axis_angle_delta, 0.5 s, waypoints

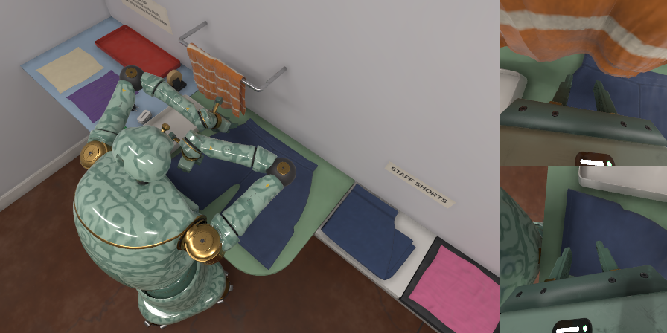R 317 59 156, 0 36 -93, 95 30 11, 45. L 602 87 103, 70 -5 -72, -6 -100 1, 40. Base. Camera 3 -494 1129, 40 32 -86, 62 -79 -1

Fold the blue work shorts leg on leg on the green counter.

right position: -2.8 13.7 -11.1; rotation: 0.36 0.36 -0.86 23.2
left position: 7.1 -3.2 -6.0; rotation: -0.10 -0.99 0.03 5.5
